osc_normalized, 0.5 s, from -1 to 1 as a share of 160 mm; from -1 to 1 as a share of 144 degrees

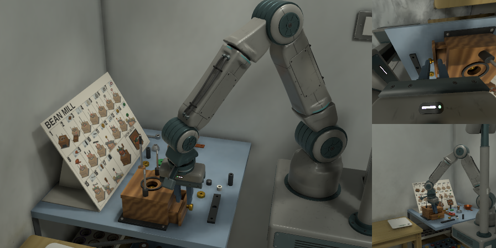R 403 214 78, 1 -21 -98, 100 0 1, 20. Camera 169 1090 767, 23 -86 -46, -97 -26 1

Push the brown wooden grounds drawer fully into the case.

[-0.136, -0.009, -0.083, 0.001, 0.003, 0.000, 0.76]
